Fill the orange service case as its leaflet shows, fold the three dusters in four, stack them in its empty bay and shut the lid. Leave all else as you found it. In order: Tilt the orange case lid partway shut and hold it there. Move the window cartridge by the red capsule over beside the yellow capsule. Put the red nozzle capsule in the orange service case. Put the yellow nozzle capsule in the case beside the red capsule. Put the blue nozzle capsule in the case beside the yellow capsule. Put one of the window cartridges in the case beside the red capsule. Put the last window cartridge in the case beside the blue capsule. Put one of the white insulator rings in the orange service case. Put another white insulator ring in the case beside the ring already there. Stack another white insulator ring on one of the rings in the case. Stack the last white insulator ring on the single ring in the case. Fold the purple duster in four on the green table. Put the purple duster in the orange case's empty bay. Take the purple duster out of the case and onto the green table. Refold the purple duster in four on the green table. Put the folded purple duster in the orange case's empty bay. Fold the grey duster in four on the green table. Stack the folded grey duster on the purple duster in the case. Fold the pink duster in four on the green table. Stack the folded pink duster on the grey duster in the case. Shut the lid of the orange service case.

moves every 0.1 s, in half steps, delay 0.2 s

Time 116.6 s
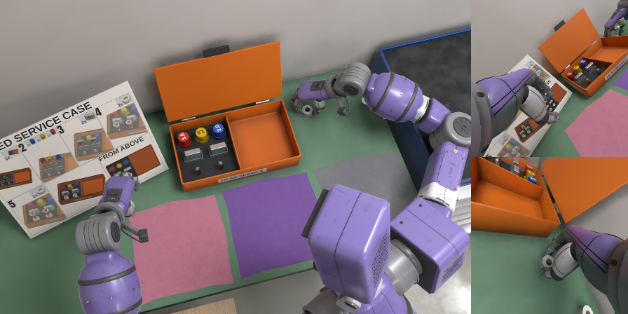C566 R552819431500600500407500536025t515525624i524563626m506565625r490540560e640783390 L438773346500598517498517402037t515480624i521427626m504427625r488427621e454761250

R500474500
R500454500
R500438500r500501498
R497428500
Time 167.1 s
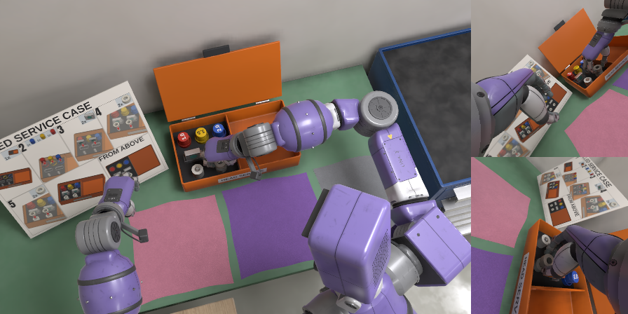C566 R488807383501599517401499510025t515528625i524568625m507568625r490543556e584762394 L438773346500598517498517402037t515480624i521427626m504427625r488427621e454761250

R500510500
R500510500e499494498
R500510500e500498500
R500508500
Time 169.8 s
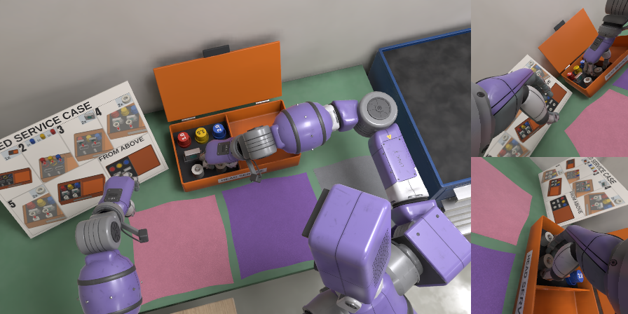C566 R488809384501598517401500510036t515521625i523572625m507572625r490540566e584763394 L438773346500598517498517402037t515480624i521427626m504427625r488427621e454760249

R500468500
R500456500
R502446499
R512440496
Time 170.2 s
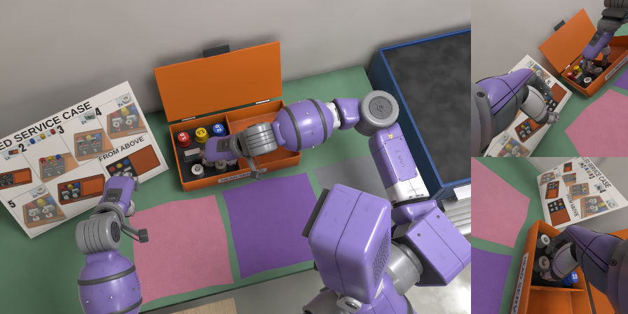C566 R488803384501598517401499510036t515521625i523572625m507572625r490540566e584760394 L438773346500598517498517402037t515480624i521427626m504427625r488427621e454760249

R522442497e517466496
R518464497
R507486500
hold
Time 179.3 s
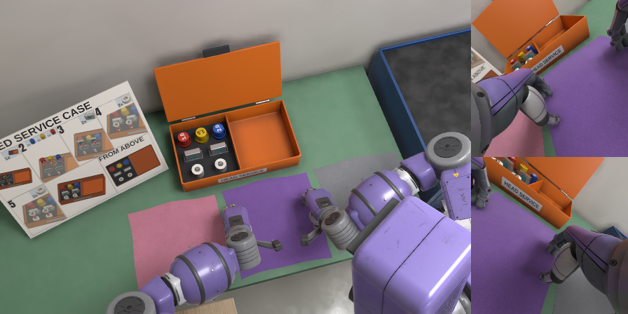C566 R550819350500600502479498598048t515515624i523578625m507578625r490540566e620749357 L502819340500600501521501402048t515484624i521421626m504421625r487421621e451744272

L500502500
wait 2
Rt500503501i500497500m500497500 Lt500496500i500503500m500503500r500503500
Rt500505501i500495500m500495500 L500502500t500494500i500506500m500505500r500505500
R500502500t500505500m500495500
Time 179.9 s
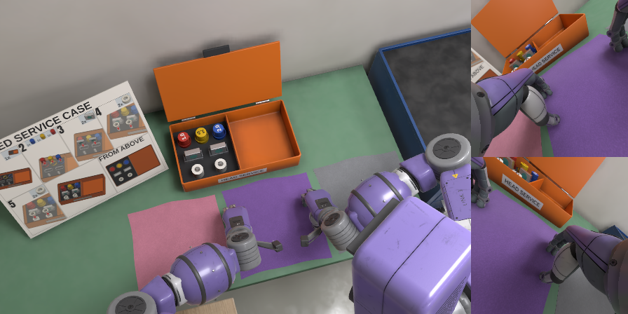C566 R550820350500600502479498598047t515516624i523578625m507578625r490540566e620750357 L502820340500600501521501402047t515484624i521422626m504422625r487422621e451744272

Rt500505500i500495500m500495500 Lt500495500i500506500m500505500r500505500
Rt500505500i500495500m500495500 Lt500496500i500506500m500505500r500505500
Ri500495500m500495500 Lt500496500i500506500m500505500
Rt501505500i500495500m500495500 L498504501t500496500i500506500m500505500r500504500
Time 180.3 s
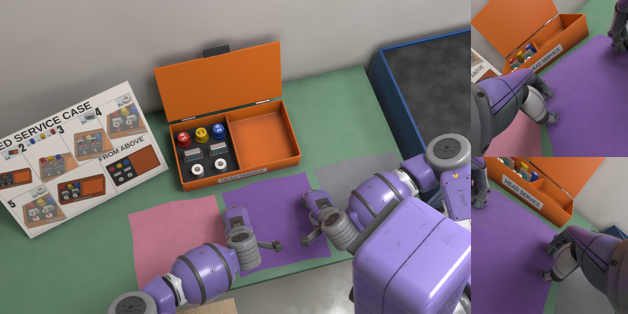C566 R550820350500600502479498598036t514520625i523571625m507571625r490540566e620750357 L502820340500600501521501402035t515479624i521430626m504428625r488428621e451744272

Rt501506500i500495500m500495500 Lt500495500i500506500m500505500r500504500
Ri500495500m500495500 Lt500495500i500506500m500505500r500504500
Rt500506500i500495500m500495500 Lt500495500i500506500m500505500r500504500
Rt500506500i500495500m500495500 Lt500494500i500507500m500505500r500504500
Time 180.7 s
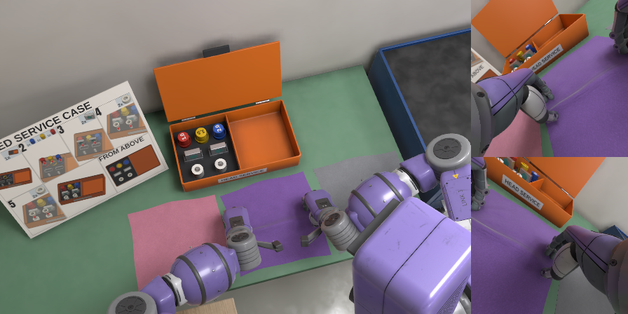C566 R550820350500600502479498598025t515525625i523565625m507565625r490540566e620750357 L502820340500600501521501402025t515476625i521437626m504435625r488433621e451744272

Rt500506500i500495500m500495500 Lt500494500i500507500m500505500r500504500
Rt500506500i500495500m500495500 Lt500494500i500507500m500505500r500504500
Rt500506500i500495500m500495500 Lt500494500i500507499m500505500r500504500
Rt500506500i500495500m500494500 Lt500494500i500508499m500505500r500504500
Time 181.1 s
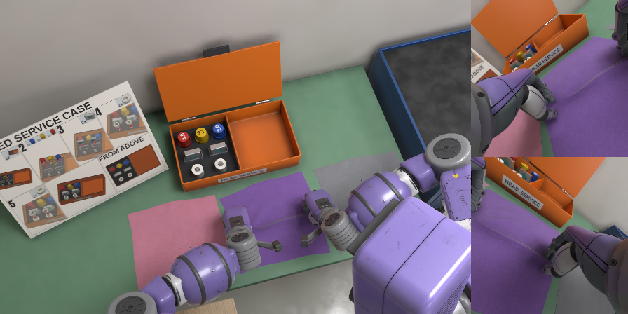C566 R550820350500600502479498598012t515531625i524559626m507558626r490540566e620750357 L502820340500600501521501402012t515470625i521444626m504441625r488438621e451744272

Rt500506500i500494500m500494500 Lt500493500i500507499m500505500r500504500
Rt500507500i500494500m500494500 L498504501t500492499m500505500r500504500
Rt500508499i500494499m500493499 Lt500491499m500506500r500505500
Rt500506499i500494499m500495499 Lt500495499i499503499m500506500r500505500
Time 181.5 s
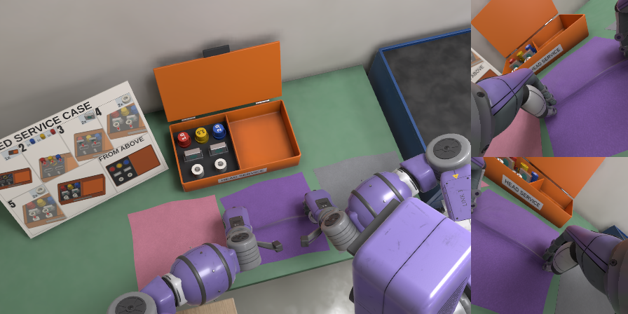C566 R550819350500600502479498598001t515537626i524553626m507552626r490540566e620749357 L502819340500600501521501402003t515467626i522450625m504447626r488444621e451744272

Rt501509497i499496498m499496497r500500499 Lt500493498i499504499m500501499r500506500
Rt501514496i498494498m499494497r500500497 Lt501488497i499506498m501503498r500507500
Rt501515495m499493496 Lt501483495i499509497m501503498
Rr500500497 Lt501483495
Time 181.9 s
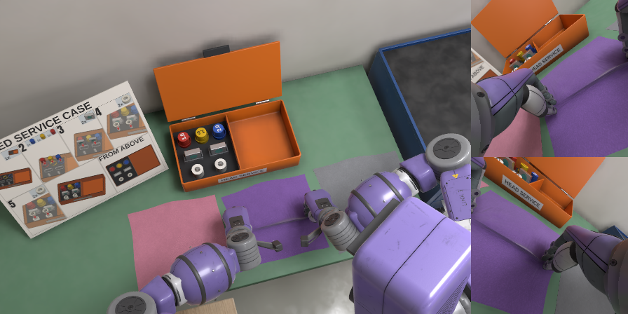C566 R550820350500600502479498598000t515538625i524551626m507551626r490540564e619750357 L502819340500600501521501402001t515466626i522450626m504449626r487451622e451744272

Rr500500497 Lm500504498
hold
Rr500500497
Rr500501497
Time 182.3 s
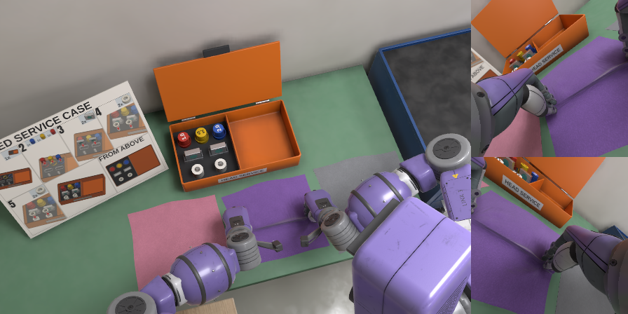C566 R550820350500600502479498598000t515539625i524551626m507551626r490540561e619750357 L502819340500600501521501402001t515465626i522450626m504449626r487453621e451744272

hold
Rr500501497
Rr500501498
hold
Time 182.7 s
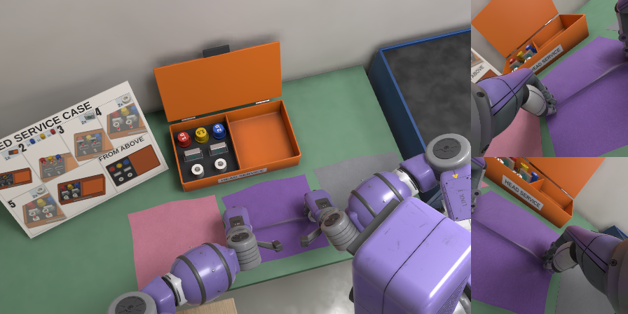C566 R550820350500600502479498598000t515539625i524551626m507551626r490541558e619750357 L502819340500600501521501402001t515465626i522450626m504449625r487453621e451744272

Rr500501499
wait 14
R501498502 L500500500
R501492502 L500494500
R501486502 L498488501
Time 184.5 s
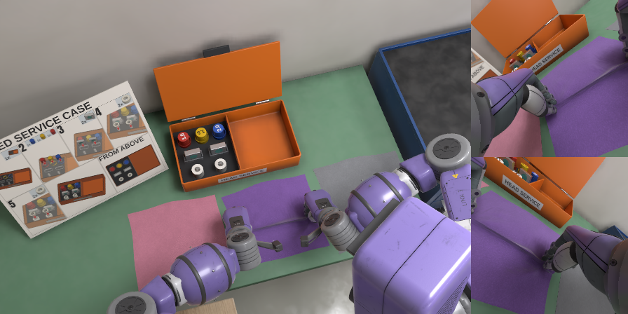C566 R550819350500600502479498598000t515539625i524551626m507551626r490543556e619749357 L502819340500600501521501402000t515465625i522450625m504450625r487453621e451744272

R500482500 L498482501
R500478500e499482506 L499476498
R500474500 L499474498
R500470500 L498470501
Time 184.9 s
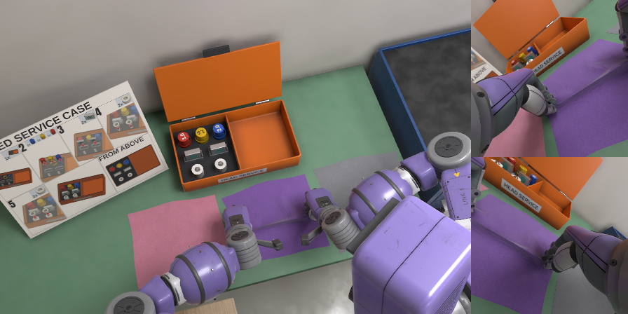C566 R550816350500600502479498598000t515539625i524551626m507551626r490543556e620747358 L502816340500600501521501402000t515464625i522450625m504450625r487453621e450743271

R501470502 L500470500e497480500
R503482500 L500482500e498484501
R500494500 L500494500
hold
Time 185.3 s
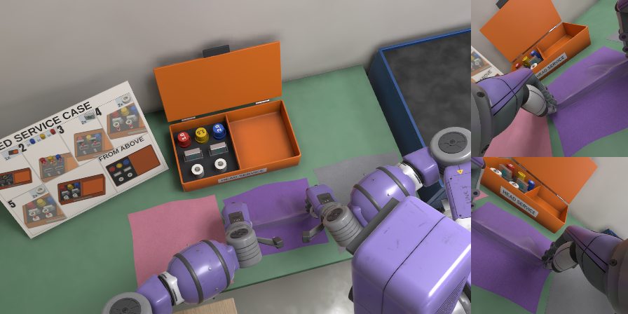C566 R550810350500600502479498598000t515539625i524551626m507551626r490543556e620744359 L502810340500600502521502402000t515464625i522450625m504450625r487453621e449739271

R500500500
hold
R500498500 L500498500
R500484503 L498484501
R499466506 L498468504
